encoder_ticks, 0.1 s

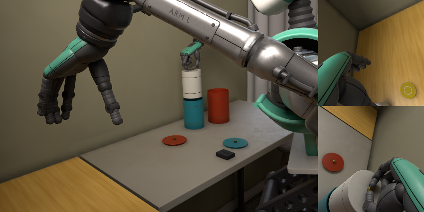R joints 79 67 -42 73 106 -91 -51, 537 -417 274, 4 4 -100, 55 84 5, 1, tips 18 35 107, 19 57 109, 6 45 63, -10 43 56, -22 42 51. L joints 98 111 -58 112 101 -83 4, 356 496 346, -1 0 -100, -100 -1 1, 96, tips 15 12 123, 21 -106 124, 4 -106 125, -13 -107 122, -28 -104 102. Torso joints 222. Base. Camera 24 850 477, 47 -85 -26, -88 -46 -8
2944,2813,1565,2873,3250,1017,1467,1,18,35,107,19,57,109,6,45,63,-10,43,56,-22,42,51,3168,3316,1392,3321,3196,1101,2093,96,15,12,123,21,-106,124,4,-106,125,-13,-107,122,-28,-104,102,222,0,0,2048

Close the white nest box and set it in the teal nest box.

2927,2820,1566,2882,3255,1030,1464,0,21,56,93,23,35,92,6,45,63,-11,43,55,-22,42,51,3168,3317,1391,3321,3197,1102,2092,96,15,12,123,21,-106,124,4,-106,125,-13,-107,122,-28,-104,102,222,0,0,2048
